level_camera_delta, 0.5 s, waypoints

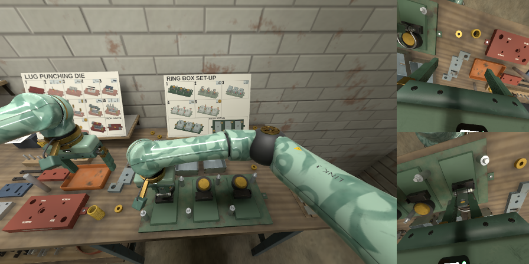R -127 463 229, -1 99 11, -100 0 -5, 26. L -337 370 253, 0 100 -1, -100 0 -7, 110. Base. Camera 570, 0 65 76, 100 0 0

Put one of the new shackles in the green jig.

R500512499500500500474 L500500500 B500500500
